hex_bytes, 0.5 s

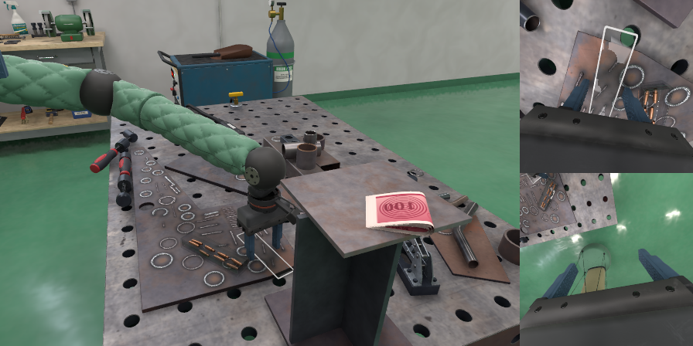R -226 68 276, 0 100 0, 34 0 -94, 110. L 9 541 634, 0 100 0, -83 0 -55, 60. Camera 564, 0 48 88, 100 0 0

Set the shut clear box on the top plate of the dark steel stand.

8017FF8008008008000007FF800800800800800B23
